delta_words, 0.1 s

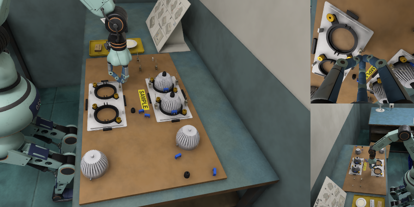R -120 559 733, -1 100 0, 98 1 19, 0, tips 0 -7 147, 6 4 148, -7 4 148. Base. Camera 637, 3 69 73, 100 -4 0

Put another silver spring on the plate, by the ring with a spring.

R up 1t500504498i494496496m505497497 B500500500
